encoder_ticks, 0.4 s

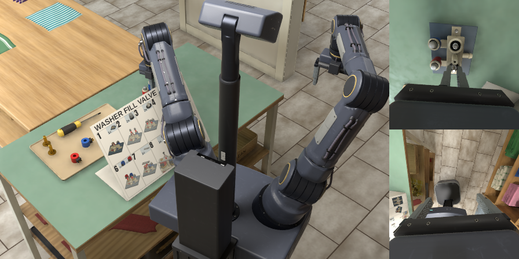R joints -14 14 11 86 -21 89 27, 418 -152 364, 0 0 -100, 0 -100 0, 110. L joints 35 40 -14 72 -6 55 -37, 427 580 71, -1 0 -100, 9 -100 0, 14. Torso joints 585. Base. Camera -909 -441 1383, 62 39 -68, 51 -86 -2
1886,2206,2174,3025,1812,3066,2356,110,2452,2504,1890,2864,1976,2674,1628,14,585,0,0,2048

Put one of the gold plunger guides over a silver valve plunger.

1886,2205,2174,3026,1812,3066,2356,110,2451,2501,1889,2863,1976,2679,1628,24,585,0,0,2048
